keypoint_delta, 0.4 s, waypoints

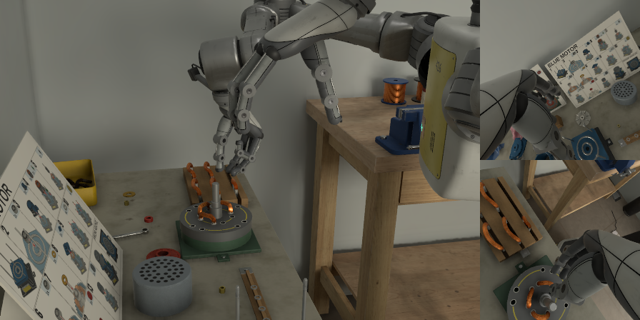R -26 420 1084, -32 92 -21, 77 38 51, 16, tips 16 35 135, 26 67 135, 7 67 136, -11 43 71. L 59 191 669, 0 100 0, 97 0 24, 104, tips 9 10 133, 25 -112 135, 6 -113 135, -11 -113 131. Base. Camera 566, 0 35 94, 100 0 0

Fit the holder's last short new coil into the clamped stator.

R508505500478499552497502525t500500500i500500500m500500500r500500500 L500500500500500500500500500 B500500500
